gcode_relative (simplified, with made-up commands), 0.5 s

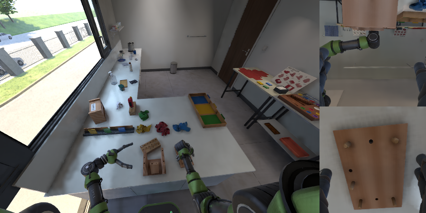R 465 -273 871, 0 0 -100, -10 100 0, 126, tips 0 -75 146, 12 74 147, -12 74 147. L 433 157 1107, 5 -98 -18, 100 4 6, 126, tips 0 75 145, 12 -75 146, -12 -74 146. Base. Head -6 43. Camera 115 -9 1838, 72 -7 -69, -10 -99 0

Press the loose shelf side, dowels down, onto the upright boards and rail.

T1 G91 G1 X-1.2 Y-0.5 Z-13.7 A0.2 B-0.3 C0.0 S126.1
